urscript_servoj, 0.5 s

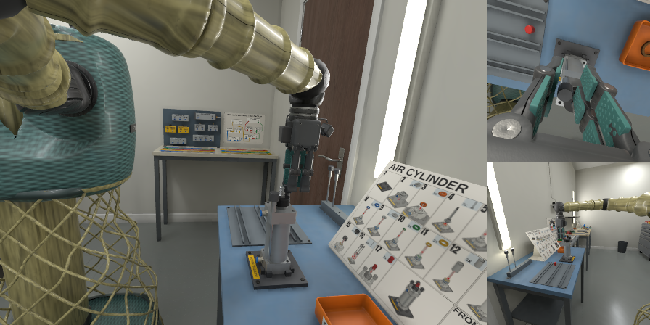R joints 110 66 70 111 97 86 46, 679 -382 220, 0 0 -100, -5 -100 0, 26. Torso joints 713. Base. Camera 471 -862 376, 16 96 -22, 99 -15 6
servoj([1.9155, 1.1486, 1.2291, 1.9297, 1.6925, 1.4996, 0.8072])
rq_move(196)
set_torso([0.713])
set_base([0.000, 0.000, 0.0000])

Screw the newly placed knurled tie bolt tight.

servoj([1.8902, 1.1432, 1.2606, 1.9599, 1.6851, 1.5063, -0.2221])
set_base([0.000, 0.000, 0.0003])
